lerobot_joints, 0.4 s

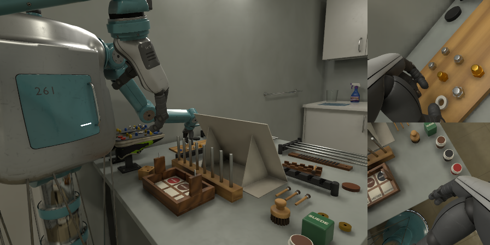R joints 84 18 -69 84 -84 95 -114, 413 -6 378, -72 23 -66, 69 19 -69, 96, tips 15 -12 123, 21 106 124, 4 106 125. L joints -3 34 57 57 -15 -81 88, 65 748 42, 0 0 -100, 83 -55 0, 18, tips 17 -24 106, 17 -70 108, 7 -44 74. Torso joints 431. Base. Camera 724 -312 416, -54 82 -18, 84 54 -4
{"right_j1.pos": 84.4, "right_j2.pos": 18.2, "right_j3.pos": -69.2, "right_j4.pos": 83.7, "right_j5.pos": -84.2, "right_j6.pos": 95.2, "right_j7.pos": -113.9, "right_grip.pos": 100, "right_thumb_x.pos": 15.0, "right_thumb_y.pos": -12.1, "right_thumb_z.pos": 123.1, "right_index_x.pos": 21.2, "right_index_y.pos": 105.7, "right_index_z.pos": 124.2, "right_middle_x.pos": 4.0, "right_middle_y.pos": 106.3, "right_middle_z.pos": 125.3, "left_j1.pos": -2.8, "left_j2.pos": 33.8, "left_j3.pos": 57.0, "left_j4.pos": 56.8, "left_j5.pos": -14.6, "left_j6.pos": -80.9, "left_j7.pos": 88.4, "left_grip.pos": 19, "left_thumb_x.pos": 17.2, "left_thumb_y.pos": -23.5, "left_thumb_z.pos": 106.2, "left_index_x.pos": 17.2, "left_index_y.pos": -69.9, "left_index_z.pos": 107.8, "left_middle_x.pos": 6.6, "left_middle_y.pos": -43.7, "left_middle_z.pos": 73.7, "t1.pos": 431.1, "forward.pos": 0.0, "left.pos": 0.0, "turn_left.pos": 0.0}

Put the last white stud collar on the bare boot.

{"right_j1.pos": 84.4, "right_j2.pos": 18.2, "right_j3.pos": -69.2, "right_j4.pos": 83.6, "right_j5.pos": -84.2, "right_j6.pos": 95.3, "right_j7.pos": -113.9, "right_grip.pos": 100, "right_thumb_x.pos": 15.0, "right_thumb_y.pos": -12.0, "right_thumb_z.pos": 123.1, "right_index_x.pos": 21.2, "right_index_y.pos": 105.6, "right_index_z.pos": 124.3, "right_middle_x.pos": 4.0, "right_middle_y.pos": 106.3, "right_middle_z.pos": 125.3, "left_j1.pos": -2.4, "left_j2.pos": 33.9, "left_j3.pos": 56.7, "left_j4.pos": 55.2, "left_j5.pos": -14.9, "left_j6.pos": -79.6, "left_j7.pos": 89.0, "left_grip.pos": 19, "left_thumb_x.pos": 17.2, "left_thumb_y.pos": -23.5, "left_thumb_z.pos": 106.1, "left_index_x.pos": 17.2, "left_index_y.pos": -69.7, "left_index_z.pos": 107.1, "left_middle_x.pos": 6.6, "left_middle_y.pos": -43.6, "left_middle_z.pos": 73.0, "t1.pos": 431.1, "forward.pos": 0.0, "left.pos": -0.2, "turn_left.pos": 0.0}
